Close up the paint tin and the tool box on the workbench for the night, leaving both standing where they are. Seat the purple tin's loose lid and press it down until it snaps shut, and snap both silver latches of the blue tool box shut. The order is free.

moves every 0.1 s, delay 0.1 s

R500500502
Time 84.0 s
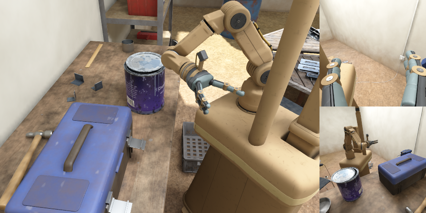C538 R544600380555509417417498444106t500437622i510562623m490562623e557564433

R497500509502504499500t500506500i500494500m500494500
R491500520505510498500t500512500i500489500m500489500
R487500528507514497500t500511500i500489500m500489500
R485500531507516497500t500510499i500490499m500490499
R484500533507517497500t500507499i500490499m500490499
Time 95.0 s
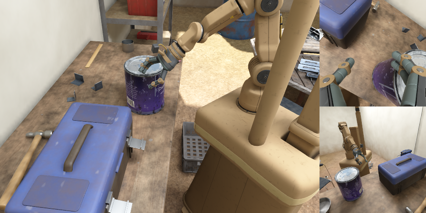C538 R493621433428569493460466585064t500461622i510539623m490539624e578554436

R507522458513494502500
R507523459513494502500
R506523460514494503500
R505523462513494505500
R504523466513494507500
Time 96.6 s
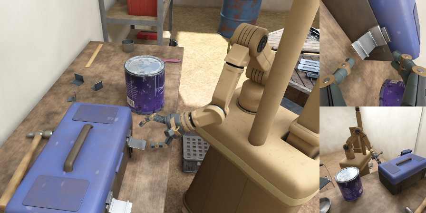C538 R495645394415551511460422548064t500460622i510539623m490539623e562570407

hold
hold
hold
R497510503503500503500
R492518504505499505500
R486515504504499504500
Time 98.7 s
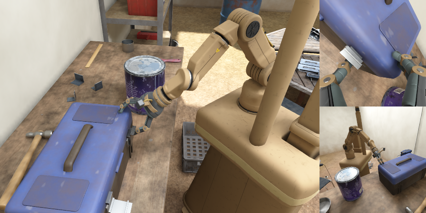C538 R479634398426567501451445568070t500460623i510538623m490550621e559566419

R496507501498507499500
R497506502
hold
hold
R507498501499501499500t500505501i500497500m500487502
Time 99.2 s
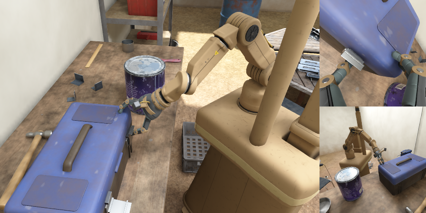C538 R479634398426567506455445570070t500460622i510538623m490551622e558567417

R516492496500499501500t500500501i500501501m500490502
R519492478502496505500t500493500i500507500m500495501
R519496459503492508500t500496500i500499500
R516502451503489509500t500505499i500494499m500496500
R512507452503488510500t500501500i500499500m500498500
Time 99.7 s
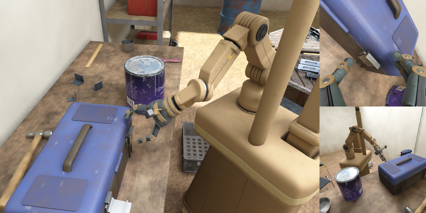C538 R487632382420560500454437563067t500459622i510537623m490543623e563566411

R511510453502488511500t500504500i500498500m500496500
R510512454502488511500t500498500i500503500
R509514456501487512500
R507515459501487513500
R504515462500487513500
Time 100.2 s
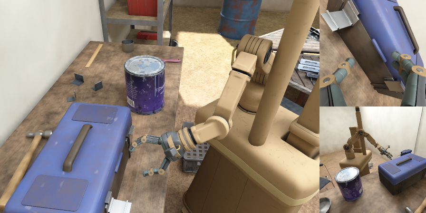C538 R491639357410541484457425549064t500460622i510538623m490540623e564578397

R501515465500486513500i500501500
R497514470500487514500
R495512476499488514500
R497507487499492509500
R499502497
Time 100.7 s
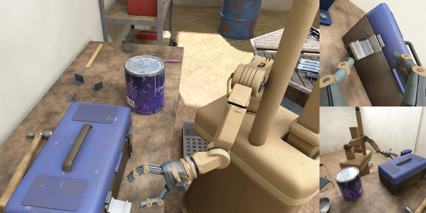C538 R490645341409521465465416541065t500460622i510539623m490540623e561592391

hold
R500500502
R499502502
R493509501503500503500
R487515501505500505500
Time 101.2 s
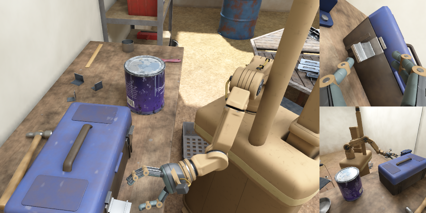C538 R488647341408519465467414540065t500460622i510539623m490540623e560595390

R483513502505499504500
R482505503503499502500
R488488503501500501500
R495474503499500500500
R497469504495500496500
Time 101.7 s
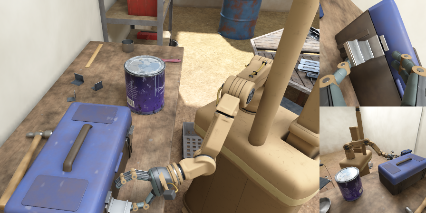C538 R481645341408517465470412536066t500459622i510539623m490540623e557597392

R494471505492500493500
R491478506491500492500t500501500
R489484506490500492500
R487488506488500490500
R485492507486500488500t500502500
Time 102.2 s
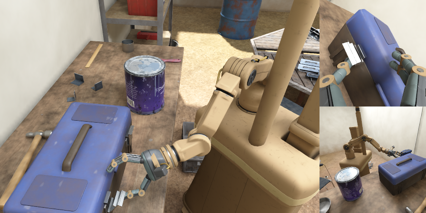C538 R476634343411525462457425550065t500459622i510539623m490538623e555588397

R489501507485500488500
R493506506486501489500
R495507503491504493500
R496507501496508496500
R495507501499510498500m500494501
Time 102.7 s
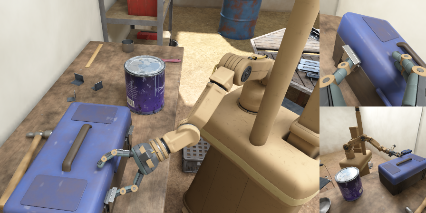C538 R473634344413529461452442565068t500460622i510539623m490545622e553589399

R494507501499511498500m500492501
Rm500490501
R497507503498503498500t500501501m500488501
Rm500487501
Rm500485501
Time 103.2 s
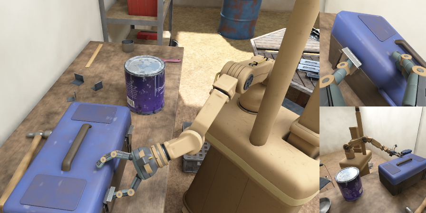C538 R472634344409529469458441569069t500459622i510539623m490546622e554592396

R499506503t500497500i500505500m500490501
R507499502499501499500t500490500i500511500m500495502
R516490501500500500500t500481500i500516500m500503503
R526479505t500481499i500518500m500509503
R533470512t500487500i500511501m500515501
R535467516i500509499m500513498
